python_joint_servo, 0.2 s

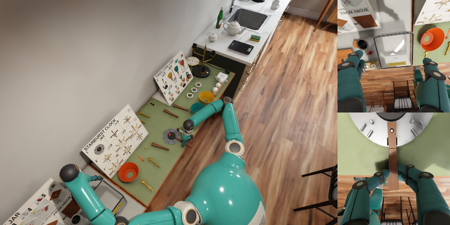R joints 117 78 -82 130 95 -80 155, 411 -181 17, 0 1 -100, 22 -97 -1, 16, tips 0 -18 145, 12 15 146, -12 16 146. L joints 157 88 -104 63 -73 114 -84, 519 480 291, 0 0 -100, 0 -100 0, 126, tips 0 75 145, 12 -74 147, -12 -74 147. Torso joints 324. Base. Camera 34 411 1298, 41 -44 -80, -73 -68 0
right.servo_j([2.035, 1.364, -1.423, 2.272, 1.661, -1.402, 2.705])
right.gripper.move(0.016)
right.move_thumb(0.000, -0.018, 0.145)
right.move_index(0.012, 0.015, 0.146)
right.move_middle(-0.012, 0.016, 0.146)
left.servo_j([2.748, 1.544, -1.816, 1.099, -1.279, 1.984, -1.469])
left.gripper.move(0.126)
left.move_thumb(0.000, 0.075, 0.145)
left.move_index(0.012, -0.074, 0.147)
left.move_middle(-0.012, -0.074, 0.147)
torso.move(0.324)
base.move(0.000, 0.000, 0.000)

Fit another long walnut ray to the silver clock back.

right.gripper.move(0.001)
right.move_thumb(0.000, -0.013, 0.144)
right.move_index(0.012, 0.011, 0.145)
right.move_middle(-0.012, 0.011, 0.145)
